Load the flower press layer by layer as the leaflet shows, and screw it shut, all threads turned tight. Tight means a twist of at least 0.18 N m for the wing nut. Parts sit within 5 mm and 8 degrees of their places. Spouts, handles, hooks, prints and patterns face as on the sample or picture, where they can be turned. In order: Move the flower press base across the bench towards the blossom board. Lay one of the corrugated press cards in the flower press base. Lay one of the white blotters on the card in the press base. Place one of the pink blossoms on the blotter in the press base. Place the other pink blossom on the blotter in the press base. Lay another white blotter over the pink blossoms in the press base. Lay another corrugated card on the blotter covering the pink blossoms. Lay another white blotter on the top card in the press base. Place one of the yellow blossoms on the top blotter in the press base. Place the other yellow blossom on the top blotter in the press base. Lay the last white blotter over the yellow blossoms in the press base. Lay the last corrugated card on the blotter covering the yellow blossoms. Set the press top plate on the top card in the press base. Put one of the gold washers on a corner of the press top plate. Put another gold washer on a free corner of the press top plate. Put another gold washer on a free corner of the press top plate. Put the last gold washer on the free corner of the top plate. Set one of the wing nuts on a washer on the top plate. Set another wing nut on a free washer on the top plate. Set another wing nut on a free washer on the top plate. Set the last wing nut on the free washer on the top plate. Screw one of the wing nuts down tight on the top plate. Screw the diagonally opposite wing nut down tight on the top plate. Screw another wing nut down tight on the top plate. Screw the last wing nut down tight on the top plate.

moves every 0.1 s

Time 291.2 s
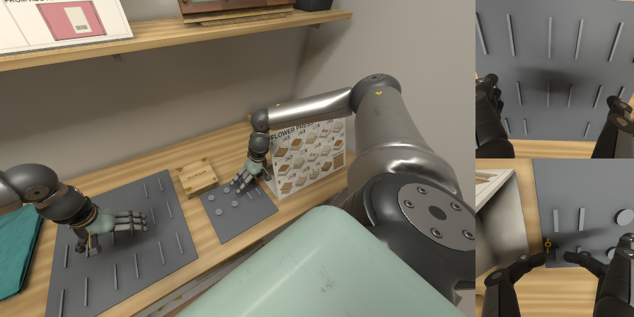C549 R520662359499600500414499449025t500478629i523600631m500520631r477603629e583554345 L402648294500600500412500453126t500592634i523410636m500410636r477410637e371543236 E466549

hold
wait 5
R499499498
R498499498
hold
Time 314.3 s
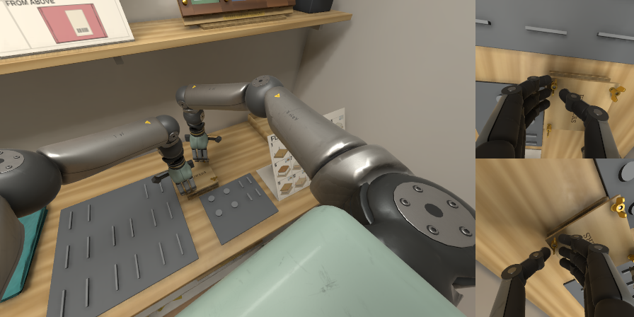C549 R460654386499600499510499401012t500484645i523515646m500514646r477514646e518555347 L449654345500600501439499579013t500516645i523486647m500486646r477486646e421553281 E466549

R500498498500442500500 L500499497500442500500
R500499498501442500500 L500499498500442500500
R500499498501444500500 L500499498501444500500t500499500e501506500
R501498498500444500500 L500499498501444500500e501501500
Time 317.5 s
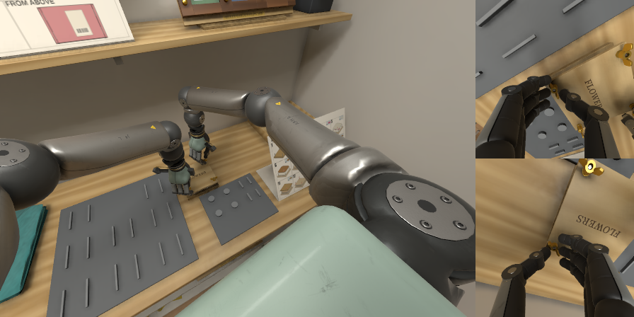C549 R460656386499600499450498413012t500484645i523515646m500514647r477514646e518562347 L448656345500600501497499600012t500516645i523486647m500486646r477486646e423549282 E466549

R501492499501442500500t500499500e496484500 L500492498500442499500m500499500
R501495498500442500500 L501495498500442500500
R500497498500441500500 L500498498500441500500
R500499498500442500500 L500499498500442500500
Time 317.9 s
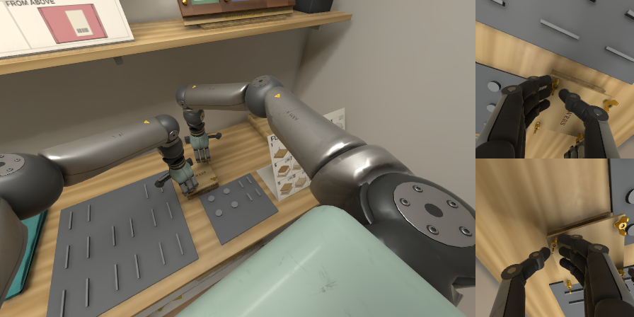C549 R460654386499600499525499403012t500484645i523515646m500514647r477514646e518556347 L449654345500600501428500569012t500516645i523486647m500486646r477486646e420555281 E466549

R500498498500442500500 L499499498500442500500t500501500
R501499498501444500500 L500499498500444500500e502508499
R501499498501444501500 L500499498501443500500e502499502
R501499498500444500500 L501499498501444500500e502499502
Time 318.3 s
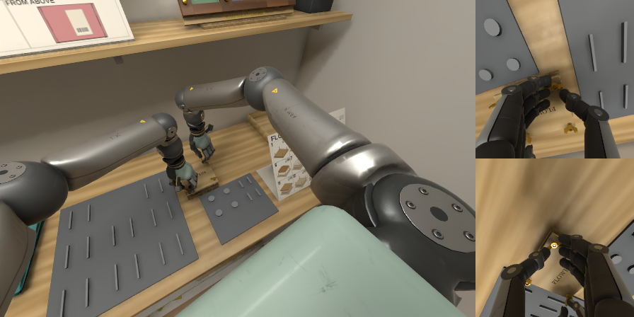C549 R460654386499600499590501457013t500484645i523515646m500514647r477514646e518550347 L448654345500600501401500489013t500516645i523486647m500485646r477486646e420558281 E466549

R501499498500445500500 L500499499500445500500e504501500
R500499498500444500500e490487495 L499499498500444499500e503503502
R500500499501444500500 L500499499501444500500e502503500
R500501499501444501500 L500501498501443500500e503499502
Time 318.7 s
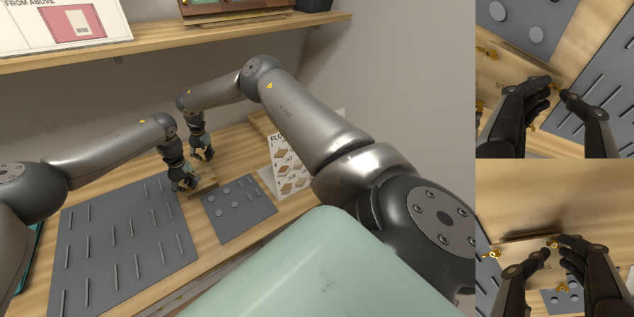C549 R460654386499600500587501549013t500484645i523515646m500514647r477514646e515544345 L448654345500600501452501412014t500517645i523486647m500485646r477486646e420559281 E466549

R501506497500457500500 L500506498500457500500
R501509499500479500500 L500510499500478500500
R500510498500508500500 L500511498500508500500
R499504499500537500500 L499505499500537500500
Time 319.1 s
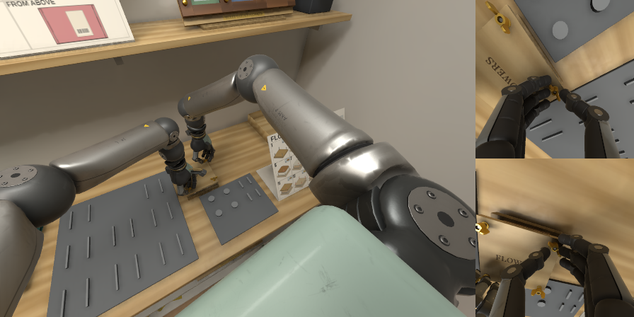C549 R460658386499600499563501577013t500484645i523515646m500514647r477514646e513545345 L449658345500600501487501401014t500517645i523486647m500485646r477486646e421561281 E466549

R500500499500554500500 L500500498500553500500
R500499498500558500500 L500498498500558500500
R500499497500558500500 L499498499500558500500t500499500
R500499498500558500500 L499499499500558500500
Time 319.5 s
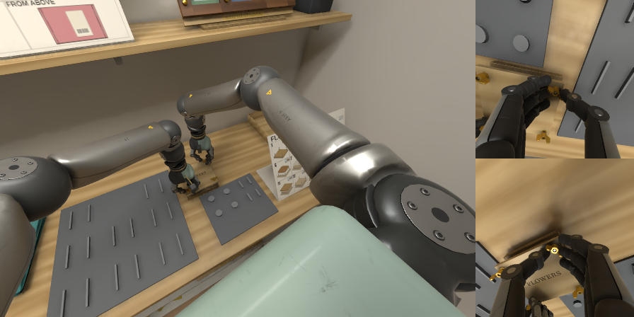C549 R460659386498600499600502499014t500483645i523515646m500515647r477514646e516551346 L449659345500600500415500448015t500517645i523486647m500485647r477486646e422556282 E466549

R500498498500559500500t500501499 L499498499500560500500t500498500e508483503
R500498498500558499500 L499498499500558500500
R500498497499558499500 L499499499500558500500
R499498498500556500500 L500499499500557500500
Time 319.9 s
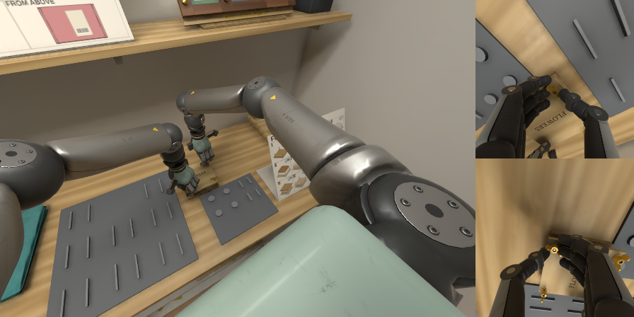C549 R460658386499600499561500421014t500483645i523515646m500515647r477514646e517557347 L448659345500600501406500535014t500516645i523486647m500485647r477486646e425548282 E466549

R500499498500556500500 L500499499500556500500m500501500e508492502
R500499498500556500500 L500499499500555500500e503499501
R500498498500555500500t500502500 L500499498500555500500e500503500
R500498498500556500500e497508498 L500499498500557500500m500502500e501502500
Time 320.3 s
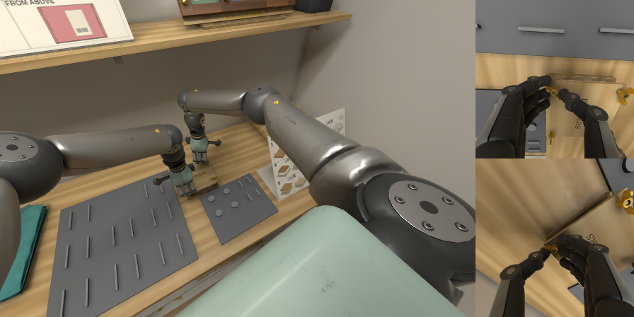C549 R460658386499600499492499400014t500483645i523515646m500515647r477514646e518562347 L448658345500600501454499589014t500516645i523486647m500484647r477486646e426546283 E466549

R500498498500557500500 L500499498500557500500e501502501
R500498498500556500500m500499499 L500499498500556500500t500500499e502502501
R500499498500551500500 L500499498500551500500e502502501
R500499498500530500500 L500499498500530501500m500503499
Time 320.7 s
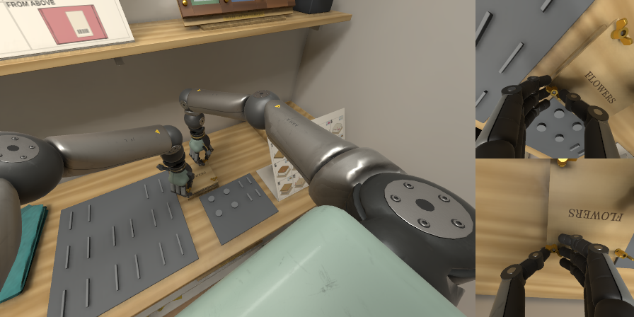C549 R460659386499600499416499447013t500483645i523515646m500514646r477514646e518565346 L449659345501600501543499590014t500516645i523486647m500485647r477486646e426546283 E466549

Rt500502499
L499499499500502500500
Rt500503499
hold
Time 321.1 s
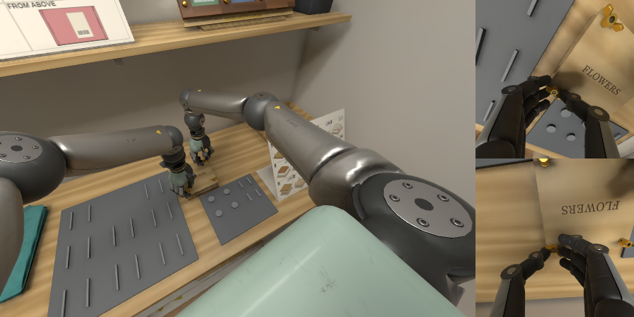C549 R460659386499600499411499454013t500484645i523515646m500514646r477514646e518566346 L448659345500600501552499585014t500516644i523486647m500485647r477486646e426546283 E466549

R500498497500494500500 L500498498501494500500t500499500m500503499
R500496497500473500500 L500496498501472500500
R501493497500452500500e495487501 L500494498500451499500t500500501
R501490498501443500500 L499492498500443499500m500502499
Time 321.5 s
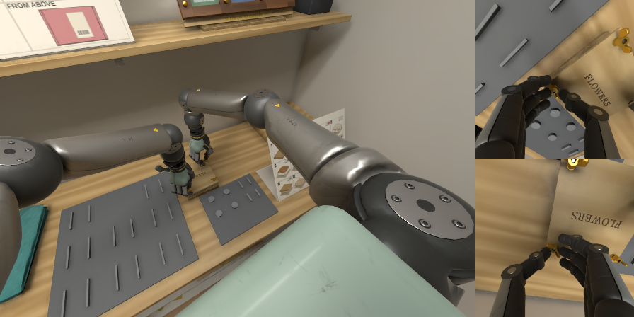C549 R460658385499600499436498424011t500485645i523515646m500514646r477514646e518563346 L448658345501600501514499599011t500516645i523486647m500487646r477486646e424549282 E466549

R501490498501442500500t500499500m500500501 L499490498500442500500m500499500
R501493498500441500500 L501492497500441500500
R501495498500442500500 L501496498500442500500
R500497498500442500500 L500498499500442500500
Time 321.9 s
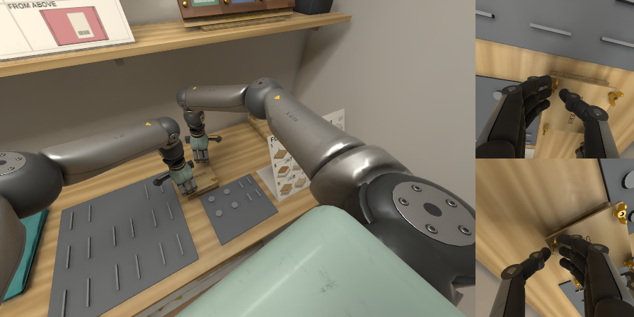C549 R460655386499600499518499402012t500485645i523515646m500514647r477514646e518557347 L449655345500600501432500574012t500516645i523486647m500487646r477486646e421554281 E466549

R501499499501442500500 L499499498500442500500m500499500
R501499498501443500500e494487497 L500499497500443500500
R501499498500444500500 L500499498501443500500e501507500
R500499498500443500500 L500499498501443500500e502502501
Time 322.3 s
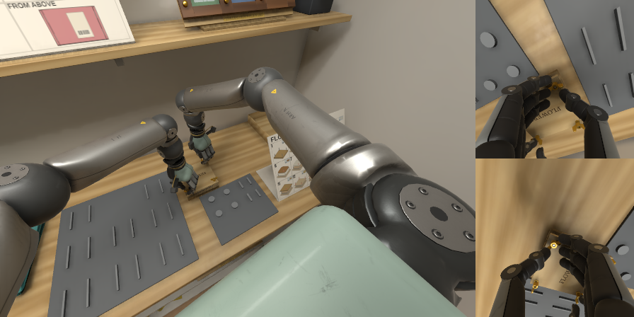C549 R460655386499600499587501451012t500484645i523515646m500514647r477514646e517551347 L448655345500600501400500495013t500516645i523486647m500486646r477486646e420560281 E466549

R500499498500444500500 L500499498500445499500e503499502
R501499499501445500500 L501500498500445499500e503501501
R501499499501444500500 L500499499501443500500e502503501
R500500498500444500500e494497497 L500500498500444500500e504503501
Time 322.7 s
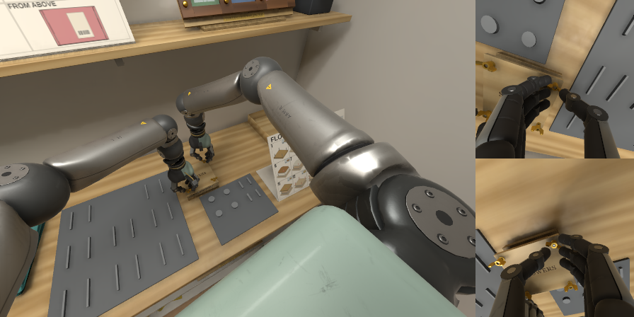C549 R460655386499600500597501523012t500484645i523515646m500514647r477514646e515545345 L448655345500600501430501429013t500516645i523486647m500486646r477486646e420560281 E466549

R500501498500445500500 L500502498500445500500
R501507498500462500500e494506498 L500506498500461500500
R500510498e496512500 L500511498
R500510498500514500500 L500510499501514500500
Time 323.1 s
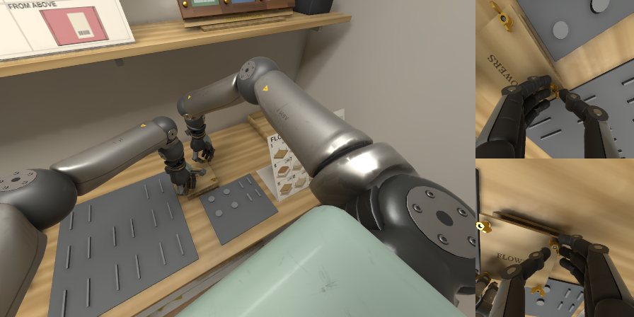C549 R460659386499600499562501578012t500484645i523515646m500514647r477514646e514546345 L448659345500600500489500401013t500516645i523486647m500486646r477486646e421564281 E466549

R500503499500541500500 L500503499501542500500
R500499498500556500500 L499499498500556500500
R500498498500560500500 L499498498500559500500
R500499498500558500500 L499499499500558500500t500500499
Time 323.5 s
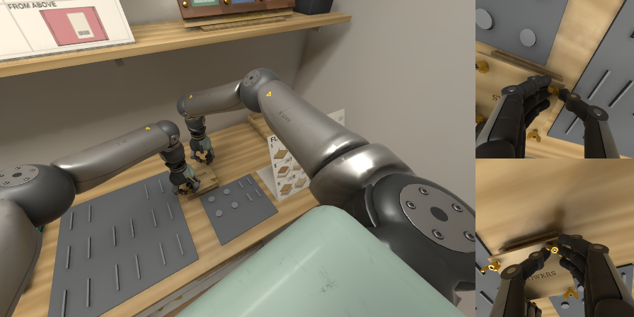C549 R460660386499600499596501526013t500484645i523515646m500515647r477514646e516553346 L449660345501600501432501427013t500517645i523486647m500486646r477486646e421560281 E466549

R500498498500557500500m500499499 L499499499500558500500e507485503
R500498498500558500500 L499498499500558500500
R499498498500559500500 L499498499500559501500
R499499498500559500500m500499499 L500499499500560500500t500499500
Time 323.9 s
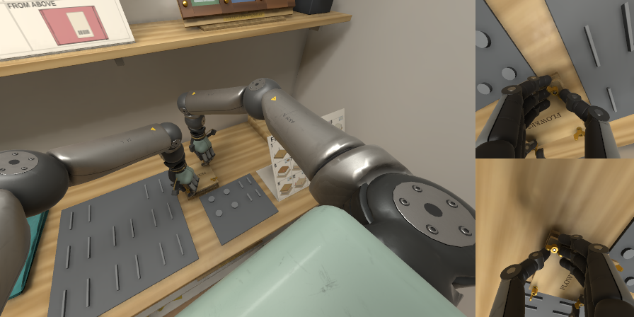C549 R460659386499600499575501434014t500484645i523515646m500515647r477514646e517558347 L448660345500600501401500517014t500517645i523486647m500485646r477486646e423553282 E466549

R500498498500559500500 L500499499500559500500e510483503
R500498498500558500500 L500498499500557500500
R500498498499557500500m500498499 L500498498500557500500t500499500e504497501
R500498498499556500500 L500499498500556500500m500501500e499502501
